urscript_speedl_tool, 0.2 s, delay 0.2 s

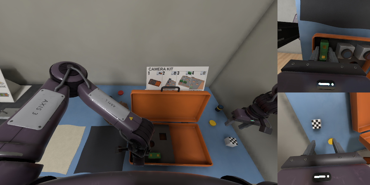R 526 538 228, 0 100 0, -97 0 26, 58. L -1 613 99, 0 100 0, 2 0 100, 31. Base. Head 0 49. Camera 661, 0 75 66, 100 0 0

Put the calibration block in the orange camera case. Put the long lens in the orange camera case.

speedl(in_tool([0.005, -0.001, 0.002, 0.00, 0.00, 0.00]), a=5) # right
rq_move(119) # right
speedl(in_tool([0.000, -0.001, -0.016, 0.00, 0.00, 0.00]), a=5) # left
rq_move(182) # left
set_base([0.000, 0.000, 0.00])
set_head([0.00, 0.00])
